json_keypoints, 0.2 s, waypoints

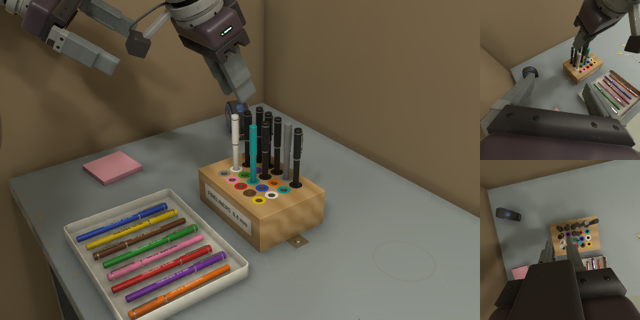R 466 22 1041, 43 0 -90, 0 -100 0, 26. L 360 174 1085, 71 -43 -56, -63 -74 -22, 94. Camera 95 -524 1304, 49 72 -50, 82 -57 -2
{"right": {"points": [415.1, 22.7, 1149.5, 466.4, 45.3, 1040.9, 466.3, -0.7, 1041.0]}, "left": {"points": [275.0, 226.1, 1151.7, 324.1, 132.0, 1071.8, 395.8, 216.8, 1097.4]}}

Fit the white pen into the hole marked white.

{"right": {"points": [408.1, 23.5, 1124.1, 458.6, 45.6, 1015.0, 458.4, -0.4, 1015.3]}, "left": {"points": [274.7, 226.0, 1151.6, 323.9, 132.0, 1071.8, 395.7, 216.7, 1097.5]}}
